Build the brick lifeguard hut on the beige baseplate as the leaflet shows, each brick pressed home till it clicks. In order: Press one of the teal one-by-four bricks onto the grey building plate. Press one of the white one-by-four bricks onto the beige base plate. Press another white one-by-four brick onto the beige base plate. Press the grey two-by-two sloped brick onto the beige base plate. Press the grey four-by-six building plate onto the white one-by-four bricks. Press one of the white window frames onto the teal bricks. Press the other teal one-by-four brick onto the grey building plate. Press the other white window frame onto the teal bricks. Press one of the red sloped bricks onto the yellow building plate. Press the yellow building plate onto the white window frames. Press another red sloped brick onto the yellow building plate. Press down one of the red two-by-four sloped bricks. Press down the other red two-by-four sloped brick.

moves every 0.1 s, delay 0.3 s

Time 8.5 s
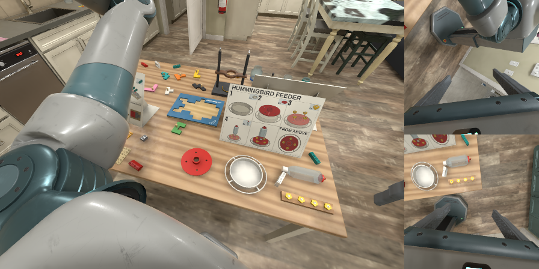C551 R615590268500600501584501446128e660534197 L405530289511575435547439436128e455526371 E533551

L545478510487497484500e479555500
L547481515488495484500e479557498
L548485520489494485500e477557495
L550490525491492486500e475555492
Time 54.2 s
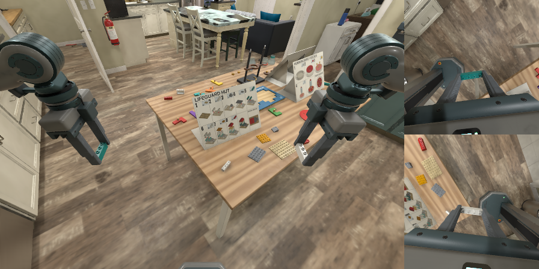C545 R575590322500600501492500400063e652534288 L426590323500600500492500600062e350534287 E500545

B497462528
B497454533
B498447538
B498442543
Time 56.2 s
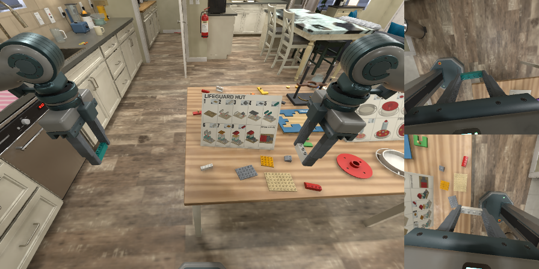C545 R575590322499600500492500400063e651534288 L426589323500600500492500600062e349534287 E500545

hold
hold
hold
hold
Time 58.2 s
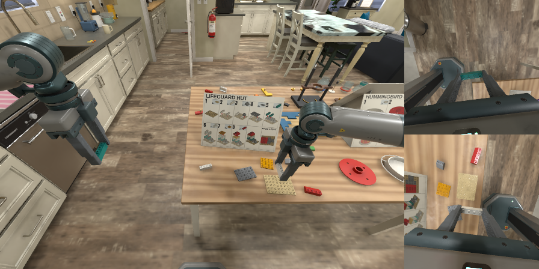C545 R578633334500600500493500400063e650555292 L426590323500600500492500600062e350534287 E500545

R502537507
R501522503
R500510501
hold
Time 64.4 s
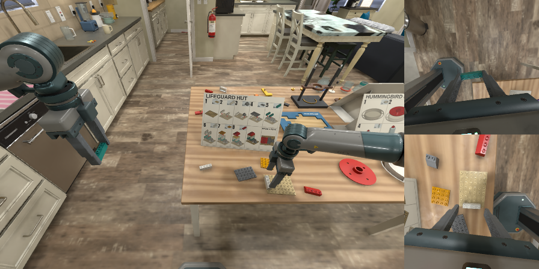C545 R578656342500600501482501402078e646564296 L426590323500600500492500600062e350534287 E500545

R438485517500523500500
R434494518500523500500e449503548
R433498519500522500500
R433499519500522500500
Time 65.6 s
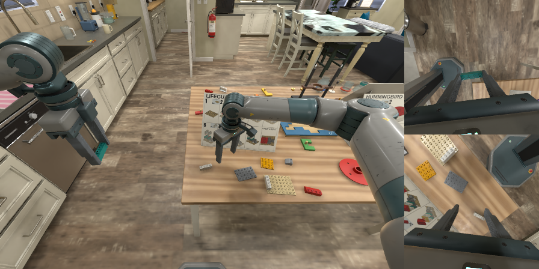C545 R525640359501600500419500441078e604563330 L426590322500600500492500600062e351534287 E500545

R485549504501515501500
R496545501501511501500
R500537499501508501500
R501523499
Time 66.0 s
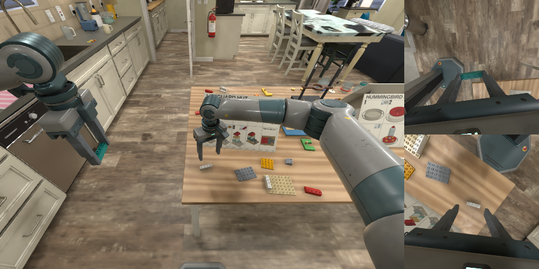C545 R508647363501600499408500461078e587568335 L427590322500600500492500600062e351534287 E500545

hold
R501504499500501500500
hold
hold
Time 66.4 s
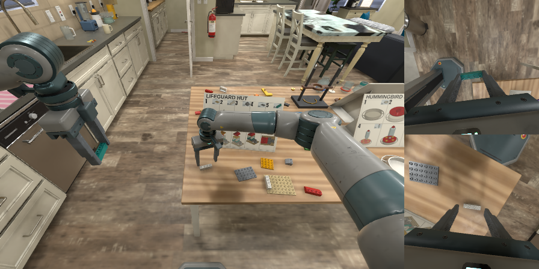C545 R507660364500600500404500471078e585576333 L427590322500600500492500600062e351534287 E500545

hold
hold
hold
R502498499
hold
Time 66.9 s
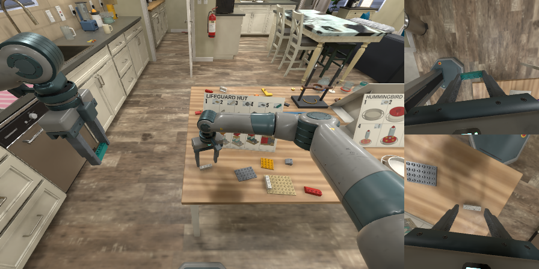C545 R507661364500600500404500472078e585577333 L427590322500600500492500600062e351534287 E500545

hold
R501499499
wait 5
R500506500
R498512501
R498519501
R498523501
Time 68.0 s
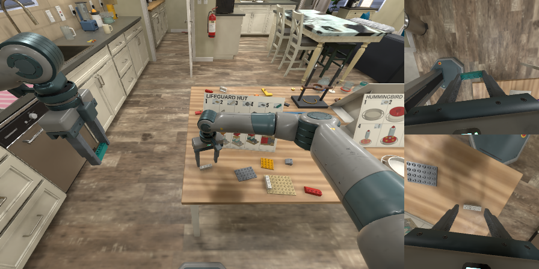C545 R507661364500600500404500472078e585577333 L427590322500600500492500600062e351534287 E500545

R499523500
R500520500
R500513499
R501507499
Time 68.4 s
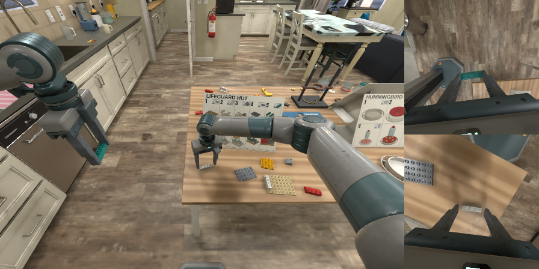C545 R506667364500600499404500472078e583580333 L427590322500600500492500600062e351534287 E500545

hold
R501500499501500500460
R501499499501500500460
R501499499500500500460
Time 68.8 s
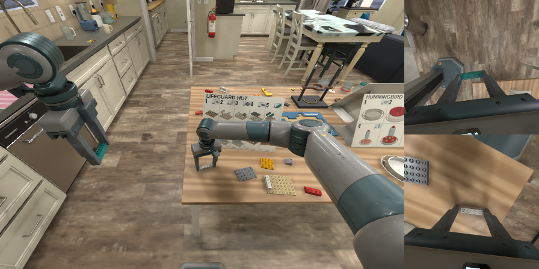C545 R506672364500600499404500472078e582583332 L427590322500600500492500600062e351534287 E500545

R501499500500500500490
R501499500500500500490
R500499499500500500490
hold
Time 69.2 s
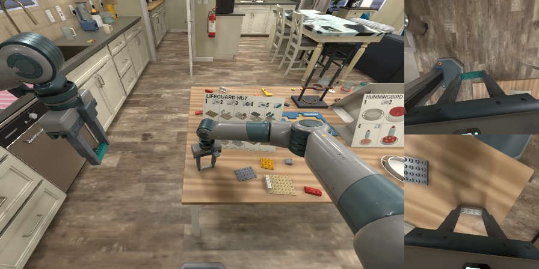C545 R506672364500600500404500472063e582583332 L427590322500600500492500600062e351534287 E500545

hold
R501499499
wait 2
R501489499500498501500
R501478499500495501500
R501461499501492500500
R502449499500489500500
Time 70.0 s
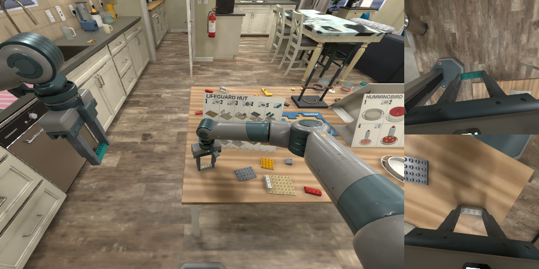C545 R506672364500600500404500472063e582583332 L427590322500600500492500600062e351534287 E500545

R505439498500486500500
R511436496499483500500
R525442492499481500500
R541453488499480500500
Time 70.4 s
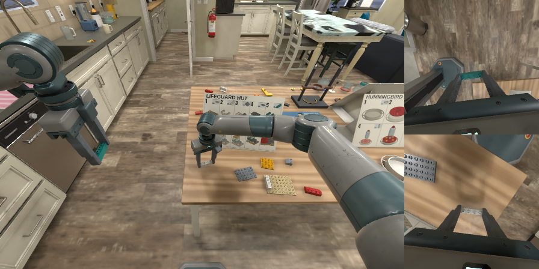C545 R506662364500600501406500465063e584578333 L427590322500600500492500600062e351534287 E500545

R555470485500480500500
R564484483500481500500e558484480
R568494482499482499500
R569497481499482499500
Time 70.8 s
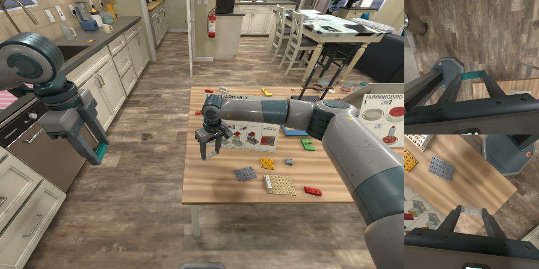C545 R511645363500600501414500450063e593566334 L427590322500600500492500600062e351534287 E500545

R569498481499482499500
R569499481500483500500
R569500481500483500500
R569500481499483500500
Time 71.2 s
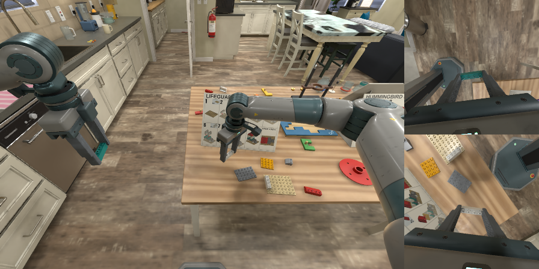C545 R533640358500600501428500430063e612562326 L426590322500600500492500600062e350534287 E500545

R569500481499483500500
R569499481499483499500e548490454
R569499481500483499500
R569499482500483499500
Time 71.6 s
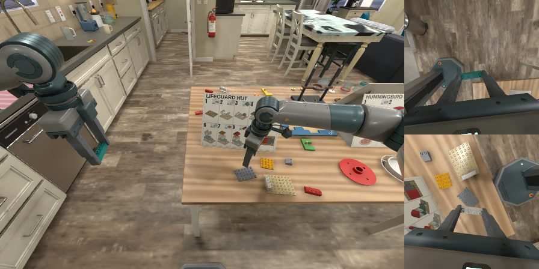C545 R555640352500600501443500418063e631560313 L426590322500600500492500600062e350534287 E500545

R567502481500482500500
R565506482500482500500
R554518485500483500500
R540530489500484499500
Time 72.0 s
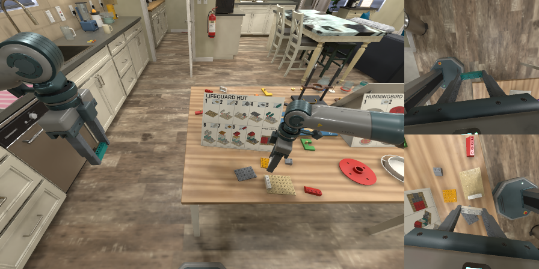C545 R575639347500600500458500409063e646557298 L426589323500600500492500600062e350534287 E500545

R524539493500486499500
R511543497500488499500e499511500
R504539498500490500500e496513504
R501533499501492500500e495511506
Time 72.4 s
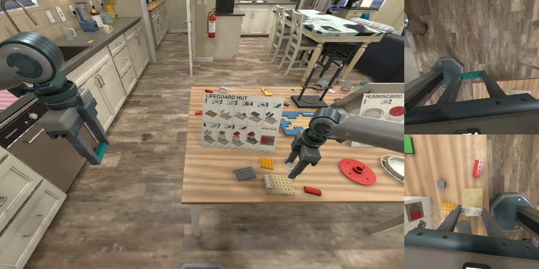C545 R594643342499600500477500403063e655558284 L426589323500600500492500600062e350534287 E500545

R500521499
R500511499
hold
hold
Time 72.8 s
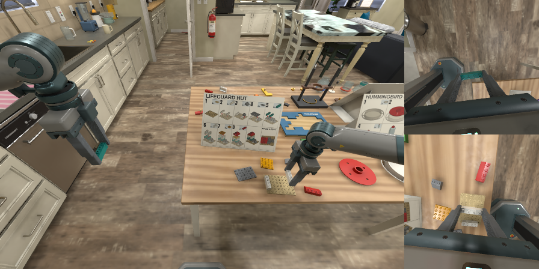C545 R599658341500600500491500400063e655562283 L426590323500600500492500600062e350534287 E500545

hold
hold
hold
hold
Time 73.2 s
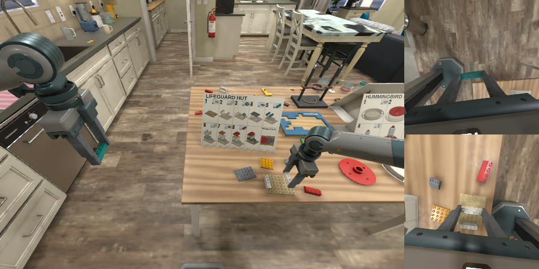C545 R599661341500600500493500400063e654563284 L426590323500600500492500600062e350534287 E500545

R498499499
hold
hold
hold
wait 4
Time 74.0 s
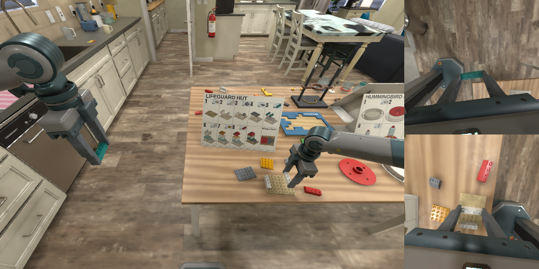C545 R598661341500600500493500400063e654563284 L426590323500600500492500600062e350534287 E500545

R500504499
R500509499
R501515499
R501518499
R501517499
R500514499
R500509498
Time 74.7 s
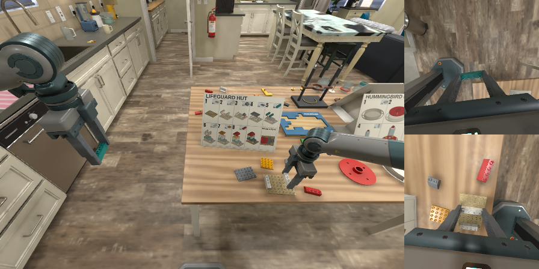C545 R598662341500600500493500400063e654564284 L426590323500600500492500600062e350534287 E500545

hold
hold
hold
hold
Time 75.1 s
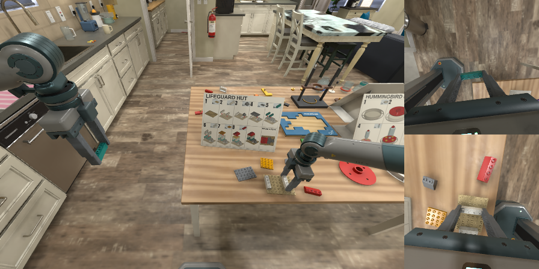C545 R598668341500600500493500400063e653567285 L426590323500600500492500600062e350534287 E500545

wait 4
R499500499
R499502499
R500503499
R500505500
R500506500
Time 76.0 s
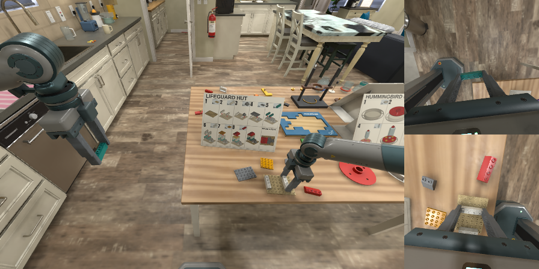C545 R598669341500600500493500400063e653567285 L426590323500600500492500600062e350534287 E500545

R500507499
R500508499
R500507499
hold
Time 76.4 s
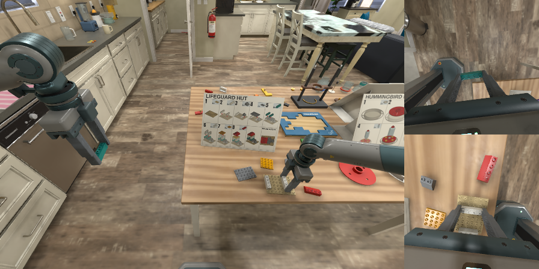C544 R599670341500600500493500400063e653567286 L426590323500600500492500600062e350534287 E500545

R500503499
R500501499
R500500499
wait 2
R500500499500500500500
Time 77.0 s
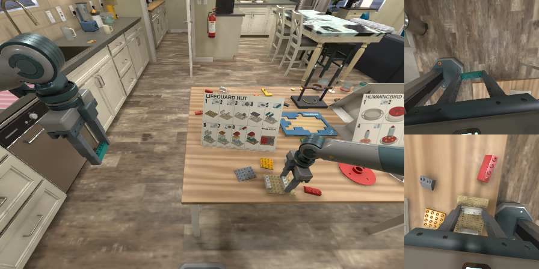C545 R599670341500600500493500400063e653568286 L426590323500600500492500600062e350534287 E500545

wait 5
R500500499500500500515
hold
hold
hold
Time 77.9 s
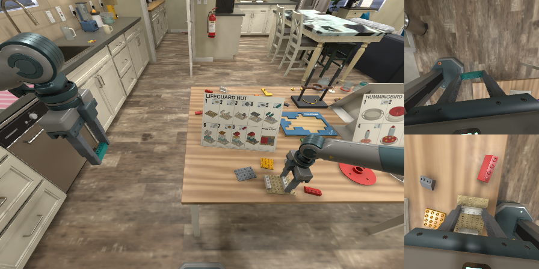C545 R598670341500600500493500400063e653568285 L426590323500600500492500600062e350534287 E500545

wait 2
R499490499
R500481499500501500500
R500465500500502500500
R500453500500503500500
R501442502500504500500e507476494
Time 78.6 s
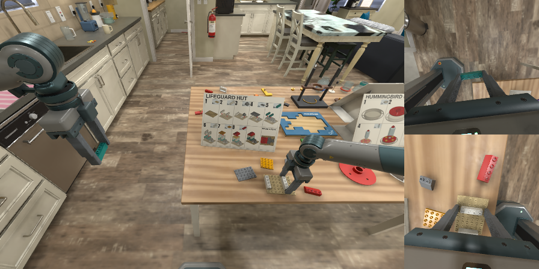C545 R598670341500600500493500400078e653568285 L426590323500600500492500600062e350534287 E500545

R504439506500505500492e504475498
R510444518500506500500
R517454531499507500490
R523469544499507500500
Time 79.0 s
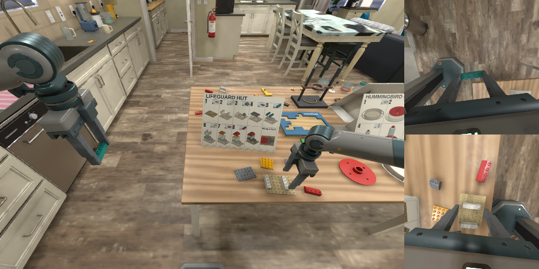C545 R598657342500600501490500401078e655562283 L426590323500600500492500600062e350534287 E500545

R527482552499508500491
R529494555500508500500
R529502555500508500496
R525516547501507499500
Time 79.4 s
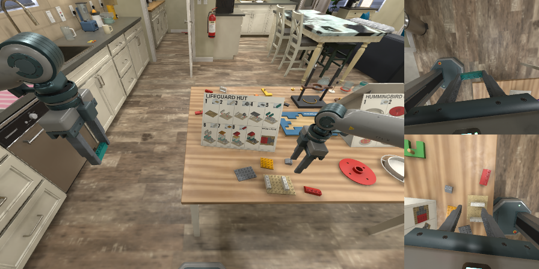C545 R602642348500600500484500401060e655556285 L426589323500600500492500600062e350534287 E500545

R520530537501507499500e481512525
R513542522501505499500
R507548511501504499500
R503544503501503499500
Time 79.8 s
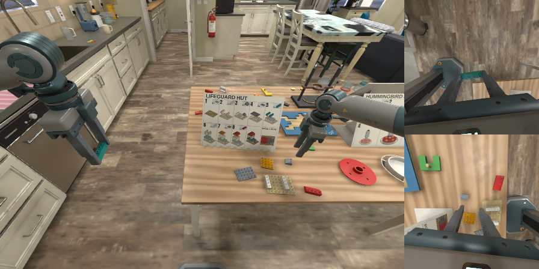C545 R612641368499600499474499403047e649557293 L426589323500600500492500600062e350534287 E500545

R501535500
R500521499
hold
R500504499
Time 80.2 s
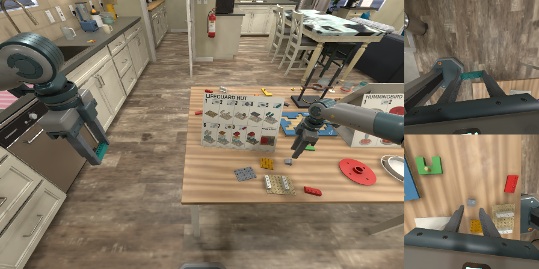C545 R615655373500600499469499405047e645563298 L426590322500600500492500600062e350534287 E500545

hold
hold
hold
hold
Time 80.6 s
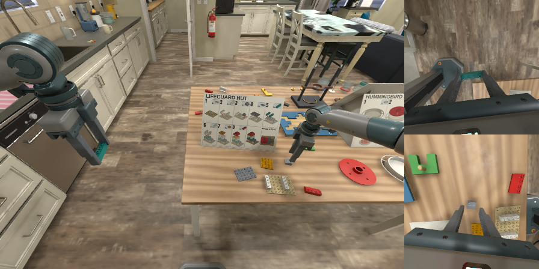C545 R615661374500600499468499405047e644565298 L426590322500600500492500600062e350534287 E500545

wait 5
R500505499
R501512499501499500500
R501519499
R501523499
R500523499
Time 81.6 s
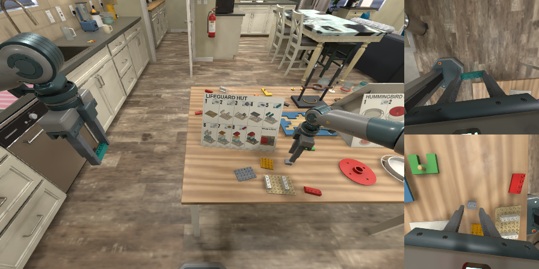C545 R615661374500600500468500405047e644566298 L426590323500600500492500600062e350534287 E500545

R499520499
R499513499
hold
hold
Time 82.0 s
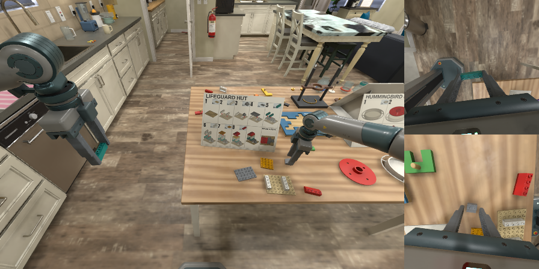C545 R616668374500600500469500405047e643569299 L426590323500600500492500600062e350534287 E500545

R500499499500500500460
R500499499500500500460
R500499499500500500468
hold
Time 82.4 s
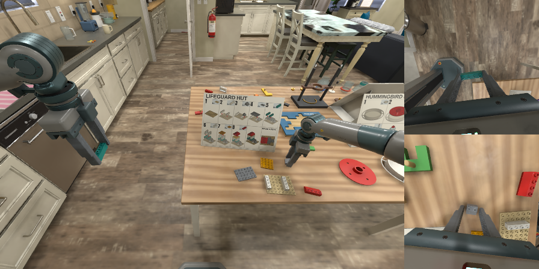C545 R616672374500600500469500405047e642571299 L426590323500600500492500600062e350534287 E500545

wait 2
R500489499500502500500
R500477499500505500500
R500459500500509500500
R499445499500513500500
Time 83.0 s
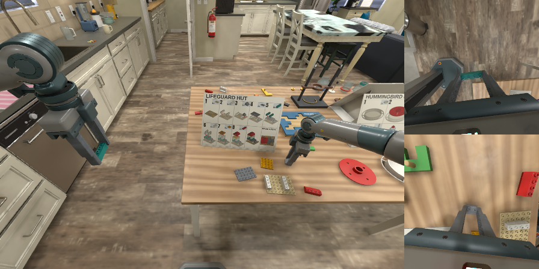C545 R616672374500600500469500405031e642571299 L426590323500600500492500600062e350534287 E500545

R498439496500519500500e510471494
R498440492499526500500
R496452488499533500500
R496464485499537500500
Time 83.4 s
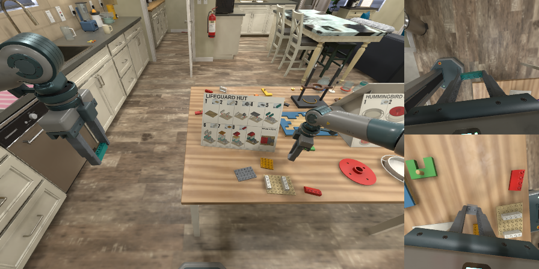C545 R616659374500600501459501409031e644566298 L426590322500600500492500600062e350534287 E500545

R494476483500539500500
R494483483500539500500
R494488482500540501500
R494491482500540501500
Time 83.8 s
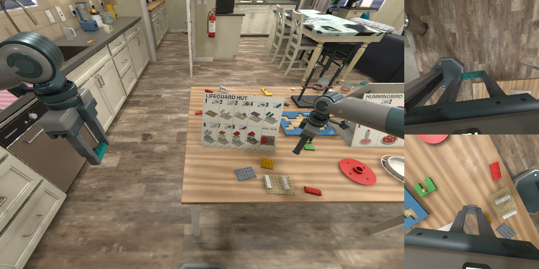C545 R615644370500600500429500429031e648558295 L426589323500600500492500600062e350534287 E500545

R494493481500540501500
R493495481499540500500
R494497481499540500500
R493498481499540500500e505498492
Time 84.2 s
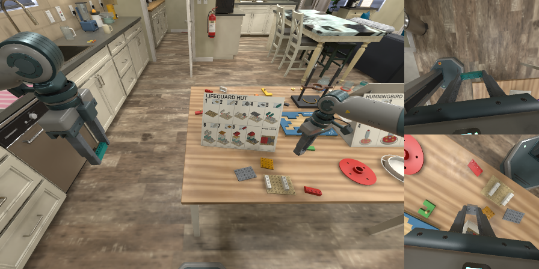C545 R613640366500600501408500462031e651557290 L426589323500600500492500600062e350534287 E500545

R493499481500540500500e505496492
R493499481500540500500e504498493
R494499480500540500500
R493499480500540500500
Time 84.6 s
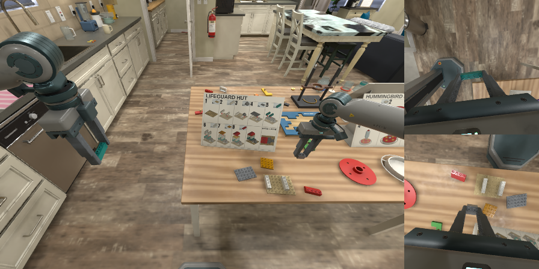C545 R611639359500600500401500511031e653556287 L426589323500600500492500600062e350533287 E500545

R493499481500539500500
R493500481500540500500
R494501481500540500500
R493502481499540501500
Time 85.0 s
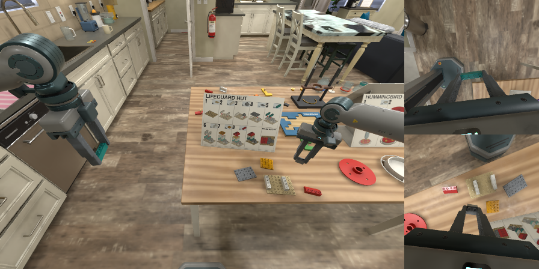C545 R608640353500600500415500553031e655556284 L426590323500600500492500600062e350534287 E500545

R494505481499540501500
R494508482500540500500e503502494
R494516482500539500500e502505495
R494524484500538500500e501507497
